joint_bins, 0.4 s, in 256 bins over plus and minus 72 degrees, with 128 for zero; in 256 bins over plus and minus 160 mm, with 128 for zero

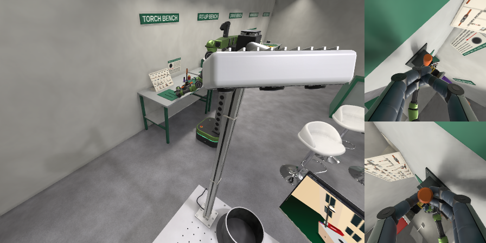R joints 16 18 39 -61 76 -99, 606 -139 841, 37 87 -33, -62 -4 -79, 14, tips 0 -16 144, 12 15 146, -12 14 145. L joints 28 11 51 -67 82 -89, 560 212 859, 40 -86 -30, 61 1 79, 0, tips 0 -1 141, 12 3 143, -12 1 143. Torso joints 686. Base. Camera -918 1910 1866, 52 -62 -59, -76 -65 1

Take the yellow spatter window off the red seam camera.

128 129 126 128 129 127 20 128 107 138 128 155 144 128 144 135 127 111 151 139 103 147 0 128 128 128 128 128 128 128 128 128 128 128 128 128
